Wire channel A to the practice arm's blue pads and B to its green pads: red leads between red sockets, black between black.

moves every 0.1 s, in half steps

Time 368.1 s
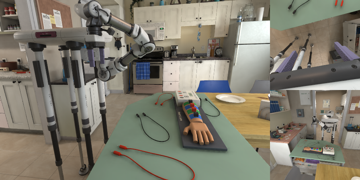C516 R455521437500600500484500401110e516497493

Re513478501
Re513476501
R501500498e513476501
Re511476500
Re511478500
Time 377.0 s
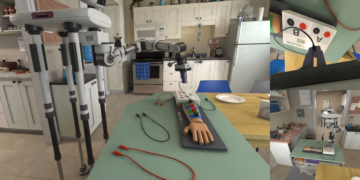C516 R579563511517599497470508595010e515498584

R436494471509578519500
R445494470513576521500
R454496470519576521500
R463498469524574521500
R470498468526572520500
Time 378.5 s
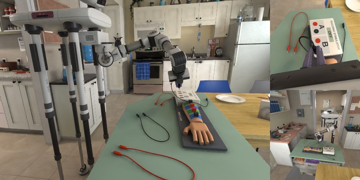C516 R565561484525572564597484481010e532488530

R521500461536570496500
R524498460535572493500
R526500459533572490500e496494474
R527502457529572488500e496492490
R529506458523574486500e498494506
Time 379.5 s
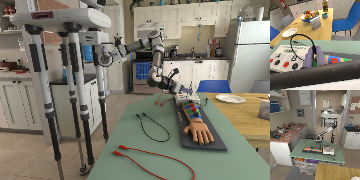C516 R577566465592535514515500401010e533490527

R504520495e506518507
R501508498500502500500
hold
hold
R497500501
R496502500
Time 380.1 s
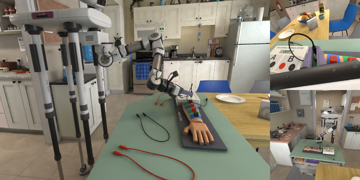C516 R577569464593535511512500401010e534493528

R497504501
R499506502
R500508500
R500508500
R500510500
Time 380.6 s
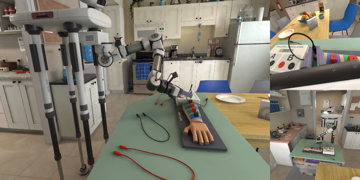C516 R577570464593534511512500401010e534494528

R500510500
hold
hold
hold
R498510499
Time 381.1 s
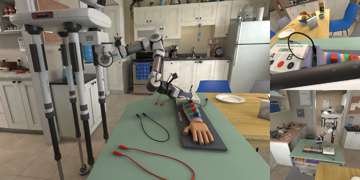C516 R577572465593534511512500401010e534495527

R500516500
R500520500
R500520500500500504500
hold
hold
R500504500499500502500
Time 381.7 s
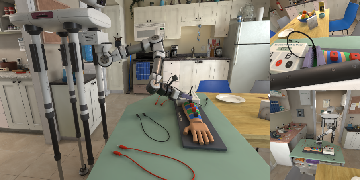C516 R577574465593534511512500401010e535497527

R498498499
hold
hold
R498498499500500500516
hold
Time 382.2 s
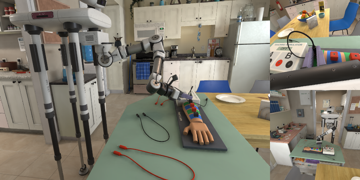C516 R577574465593534511512500401010e535496527

hold
hold
hold
hold
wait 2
R487488499
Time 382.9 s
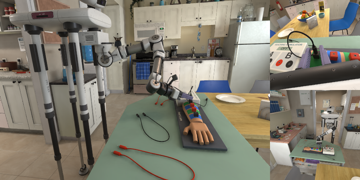C516 R576574464593535511512500401026e535496527

R473478497499494502500
R462466503498476510500
R463460510494458519503
R480466517489442526500
R499480523486432529500e503510484
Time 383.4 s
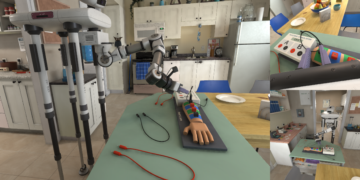C516 R569565467579548538544498410026e534494525

R516492529482428527500e501504483
R527496529479428524500e497492481
R531500529474428519500e499498493
R532500527471430518500e498496495
R533502529470430515500e501504503
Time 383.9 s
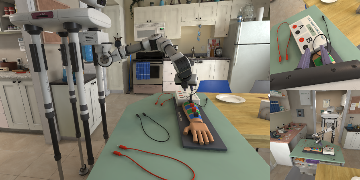C516 R577564474533572561590497456029e534495521

R536498528469430511500e506518511
R535500530467430506500e511534524
R535502530467430501500e510538533
R535502530467430497500
R536500528468430493500
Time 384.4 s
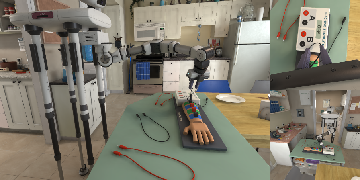C516 R586565482495589545598495520029e536502527

R536500528471430487500
R536500528472430484500
R536500528474430480500
R535500530476430479500
R535502530480430476500
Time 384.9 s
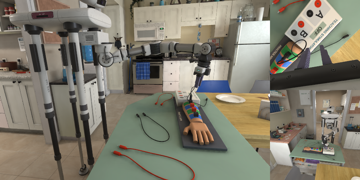C516 R595565490491598517565493576029e535504540

R538504529482428471500
R538506529487428469500
R538506529492430468500
R536508528494430467500
R538510529499428467500
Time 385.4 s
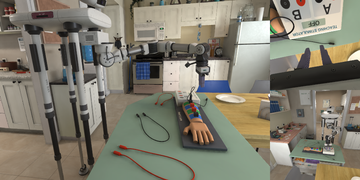C516 R605567497512599509503491600029e532502553

R537510531503428467500
R538512529509430469500
R536516528513430471500
R536520528516428472500
R535528530520430474500
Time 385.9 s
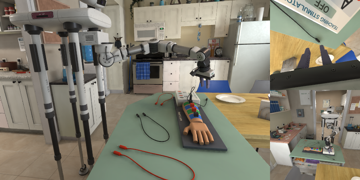C516 R614571505526591532440489580029e533501548

R534538528523432477500
R529554523522444483500
R521564518518456488500
R512558512511474494500
R505540504505490498500
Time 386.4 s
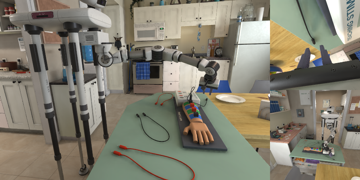C516 R620584510519582555413488548029e537513529

R501520503
R500506500
hold
R501502498500500500500
R500500500
R499502502
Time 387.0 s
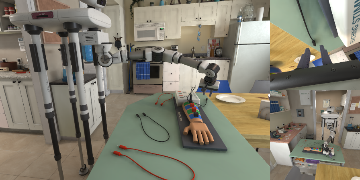C516 R620586510519581555413488548029e538515528

R504508506
R508518512
R512530523500502500500
R515540530
R516540529
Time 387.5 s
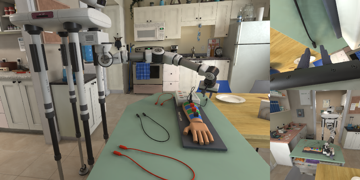C516 R622591514520581555414488549029e538519529

R513536521
R510524513
R503516508
R503510503
hold
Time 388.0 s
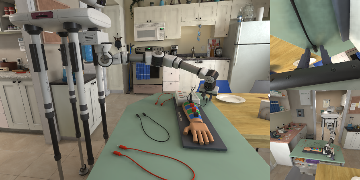C516 R624596517520581555414488549029e538523528

R503510503499500502471
hold
R503510503500500500500
hold
R498508506
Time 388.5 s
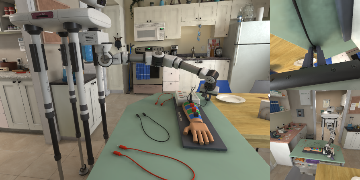C516 R625597517520581554414489549011e538523528

hold
hold
hold
R497490503499502502500
R495470502498506504500
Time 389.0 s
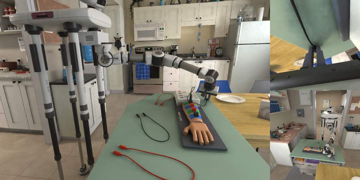C516 R624595518520582554414488550010e538522529

R491434496494520504500
R482410490488536508500
R473402486481554514500
R467410481479566519500
R464422478480572522500
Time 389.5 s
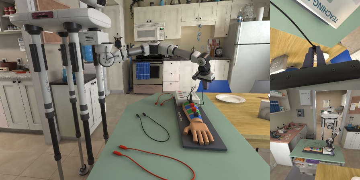C516 R618574514529590532444489582010e533504549

R464432478483574525500
R464440478488574528500
R466446479490574528500
R466454479495574528500
R465460481498574530500
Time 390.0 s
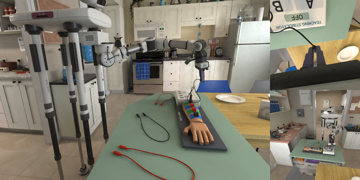C516 R609560509517598507510491599010e528498561

R463468480505574528500
R463472480508572527500
R466478479511572526500
R465484481515574526500
R465492481518574523500
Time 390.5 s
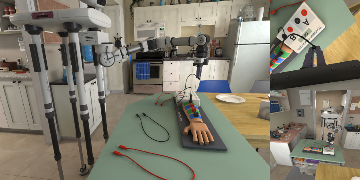C516 R600554504498599512571493570010e530497555

R465496481522572520500
R465498481523572517500
R465500481527574514500
R467500481528572510500
R467500481528572505500
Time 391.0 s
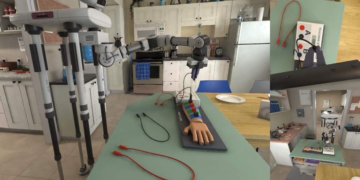C516 R591553499501593536599495511010e532494547

R467500481530572502500
R467500481529572499500
R467498480528572495500
R467500481527572492500
R467500481527572488500e484472517
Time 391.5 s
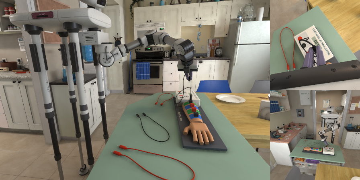C516 R582553494534581548584497446010e529486546

R467502481524570484500e490496533
R468506482520570483500e495514543
R468514482518570479500e493522551
R469530480517570477500e495536557
R471548481513568475500e496546555
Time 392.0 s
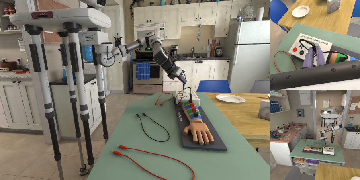C516 R573557489572564526534499406010e527489557

R478566484509552480500e501544538
R485574489504534486500
R492562494501518494500
R496544498501508498500
R498522499
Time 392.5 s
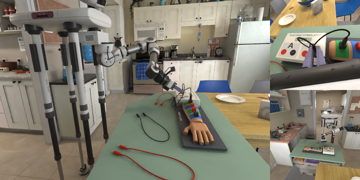C516 R570572487582557509512500401010e528498562

R500508500500500500500
hold
hold
R502498501500514500500
R502498501500528500500
R499500502500540500500
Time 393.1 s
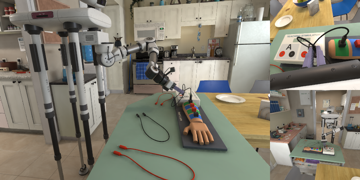C516 R571572487582557502502500400010e526497566

R497500501500546500500
R497500501500550500500e448504582
R500500500500548500500e446518586
R500500500498542499500e450524576
R499500502500534500500e459520556
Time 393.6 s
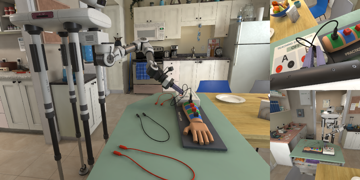C516 R570572487576557468462500408010e514497584

R499500502500520500500
R500500500500508500500
hold
hold
R499502502496500498500e495522513
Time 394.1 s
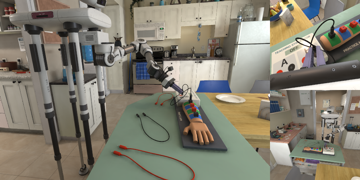C516 R570573487573557462453500412010e510499588

R498504504494500498500e490538524
R498506504e491540522
R499508502e495532511
R500510500
R500510500
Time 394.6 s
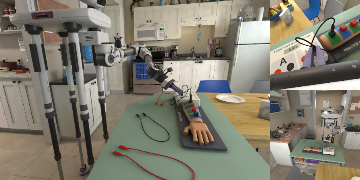C516 R570574487573555460453498412010e509507592

R500510500
R500508500
R500506500
hold
hold
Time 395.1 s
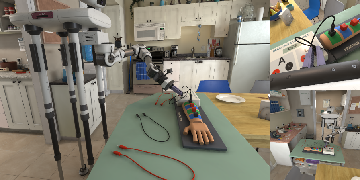C516 R570576487574555460453498412010e509509592

hold
R502510501e499522502
R502518501499500502500e498534506
R503522499e502528501
R503522499501500503500e505512498
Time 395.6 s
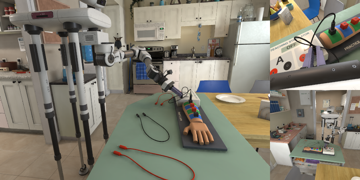C516 R570578487574554460453498412010e509513593

R503516499503500503500e505504498
R503516499
hold
hold
R502508501e498512504
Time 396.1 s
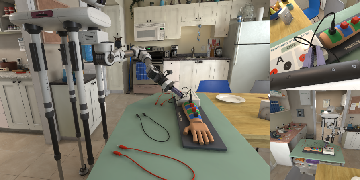C516 R570578487573555460453498412010e509513593

R502500501499500502500e492516508
hold
R500498500
hold
hold
R500498500500500500516
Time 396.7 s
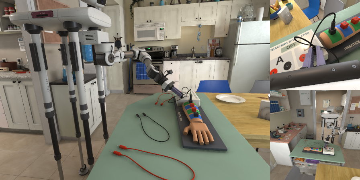C516 R570578487573555460453498412010e508515594

hold
hold
hold
hold
hold
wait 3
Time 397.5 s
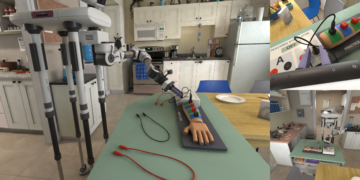C516 R570577487573555460453498412026e508515594

R494488504
R483470508
R470444515502498501500
R458422521504492506503
R451408529508480517500e472392499
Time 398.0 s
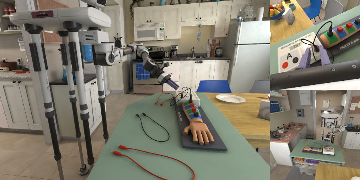C516 R563564491573558464457498410026e504504596

R447410532512470529500e479404489
R455438529512458542500e507446475
R468472523513450551500e534464456
R479492519509448556500e551498452
R482498516504446556500e550514458
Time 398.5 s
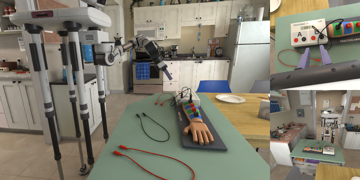C516 R554553498550586496497498400029e507490589

R482502516497446558500e539520469
R484502517494446556500e526514479
R484504517488446554500
R485508515482446553500
R487518516476448551500
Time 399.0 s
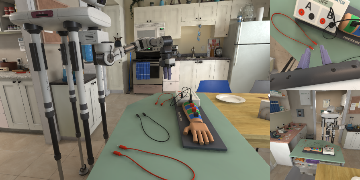C516 R550554502503600500546498411029e513496585

R486530518471448547500
R486544518468446545500
R486558518463446541500
R487576516461448536500
R489590515461452529500
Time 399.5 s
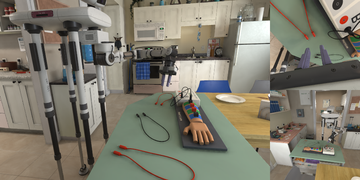C516 R546569507475589463582499443029e505517597

R491590511472466521500
R495582507483480510500
R498562504492490503500
R501540503497496501500
R500520500
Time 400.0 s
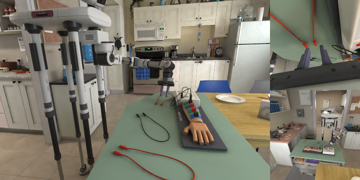C516 R545586508475582449589500455029e496535602

hold
R500500500
hold
hold
hold
R496508494
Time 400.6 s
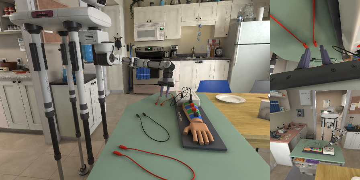C516 R545586508475582449589500455029e496535602

R491516485
R484528476499498502500
R480534470
R484536471
R488532477
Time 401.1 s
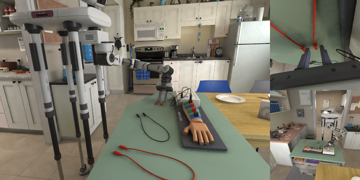C516 R541594501475582448590500456029e497539600

R493524486
R495516491
hold
hold
R500502500500500500471
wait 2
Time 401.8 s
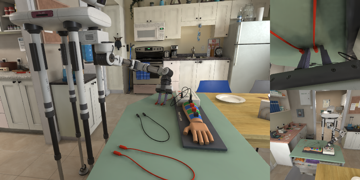C516 R540597500475582448590500456028e497540599

hold
hold
hold
hold
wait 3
R503486499
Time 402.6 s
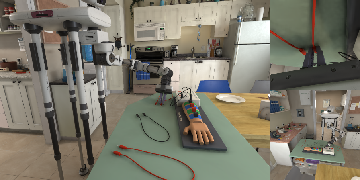C516 R540597500474582448590500456010e497540599

R503468499501502498500
R505438498507510494500
R511412500515520491500
R520396500524534484500
R528394497532548477500
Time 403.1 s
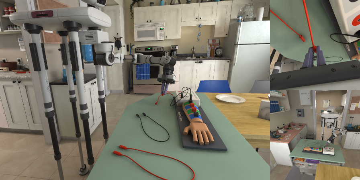C516 R543577500475590464580499440010e505527596

R532406496537556470500
R532420496535556465500
R533438499530556461500
R533452499525558456500
R535470500521558455500
